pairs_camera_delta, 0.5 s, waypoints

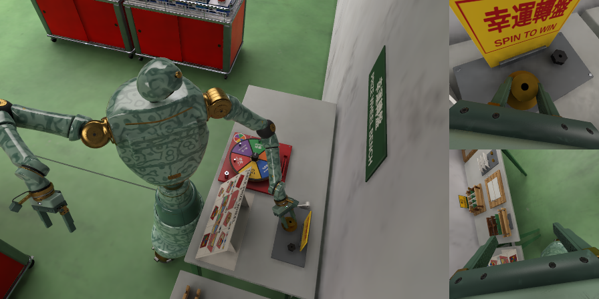R -552 255 1032, 19 90 40, -89 -1 45, 110. L 329 367 1549, 37 87 32, -80 47 -36, 46. Base. Camera 1501, 2 -59 -81

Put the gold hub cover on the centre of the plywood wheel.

R: position x=+0 y=-1 z=+0 | L: position x=-2 y=-120 z=+34 rotation rx=+0.3 ry=-6.4 rz=-8.4 grip=-12 | base forward=+0 left=+0 turn_left=+0.0
